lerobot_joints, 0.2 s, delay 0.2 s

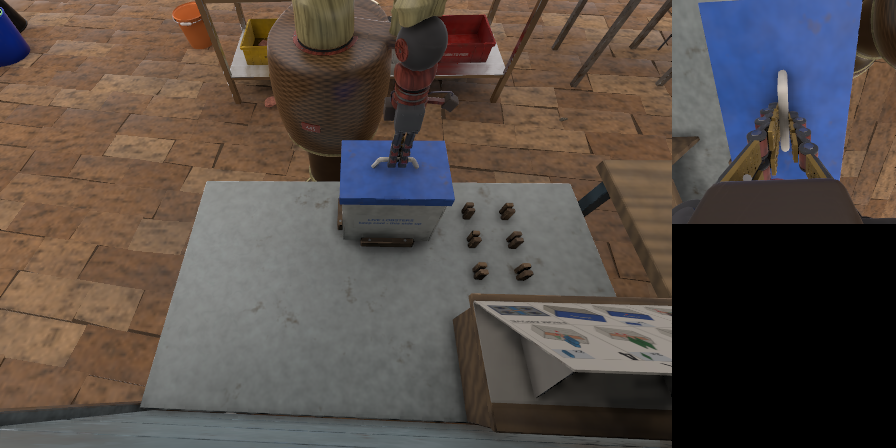R joints -45 13 25 122 -2 20 120, 324 288 243, 2 0 -100, -96 -28 -1, 11. Torso joints 354. Base. Camera 838 325 821, -44 -18 -88, -32 95 -4
{"j1.pos": -44.7, "j2.pos": 12.8, "j3.pos": 25.2, "j4.pos": 121.6, "j5.pos": -1.6, "j6.pos": 19.5, "j7.pos": 119.8, "grip.pos": 8, "t1.pos": 354.5, "forward.pos": 0.0, "left.pos": 0.0, "turn_left.pos": 0.0}

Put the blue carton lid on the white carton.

{"j1.pos": -44.7, "j2.pos": 12.9, "j3.pos": 25.2, "j4.pos": 121.5, "j5.pos": -1.6, "j6.pos": 19.6, "j7.pos": 119.9, "grip.pos": 43, "t1.pos": 354.4, "forward.pos": 0.1, "left.pos": -0.1, "turn_left.pos": 0.0}
